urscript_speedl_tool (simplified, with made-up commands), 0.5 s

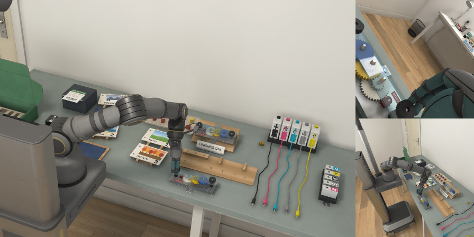R 68 1115 1298, 0 100 0, -8 0 -100, 12, tips 9 27 103, 17 55 105, 5 49 104. Base. Camera 1166, 4 56 83, 100 -7 0

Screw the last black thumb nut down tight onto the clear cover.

speedl(in_tool([0.000, 0.001, 0.000, 0.00, 0.00, 0.13]), a=5)
rq_move(254)
set_thumb([-0.010, -0.003, 0.004])
set_index([0.001, 0.002, 0.001])
set_middle([0.000, 0.000, 0.000])
set_base([0.000, 0.000, 0.000])
